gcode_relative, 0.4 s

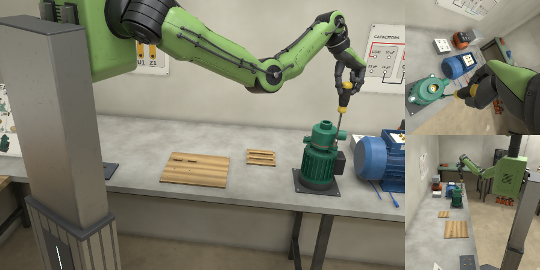R 609 -495 381, -24 -14 -96, 80 -59 -11, 24, tips 15 25 124, 24 65 125, 6 64 125, -10 41 64. Base. Camera -530 -760 767, 72 52 -46, 60 -80 2

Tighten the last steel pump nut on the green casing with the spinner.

G91 G1 X-2.1 Y-1.7 Z-0.7 A14.5 B-11.6 C-39.0 S8.3
M100 (thumb) 0.0 2.3 -1.0
M100 (index) -1.0 -2.4 -0.7
M100 (middle) -0.9 -2.5 -0.8
M100 (ring) 0.0 0.1 -1.7
